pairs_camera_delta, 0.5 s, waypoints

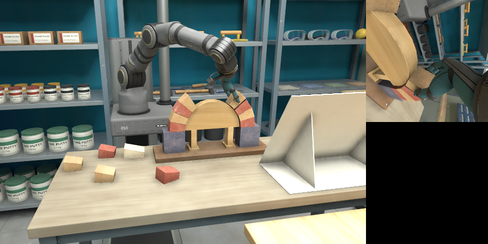R 184 -86 1010, 50 80 33, -18 -28 94, 44, tips 15 11 104, 18 68 105, 4 68 105. Base. Camera 423, -1 -95 -30

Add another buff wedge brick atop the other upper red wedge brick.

position x=+0 y=+3 z=+1 grip=-15 thumb thumb_x=+0 thumb_y=+14 thumb_z=-2 index index_x=-1 index_y=-9 index_z=-1 middle middle_x=+0 middle_y=-6 middle_z=-1 | base forward=+0 left=+0 turn_left=+0.0
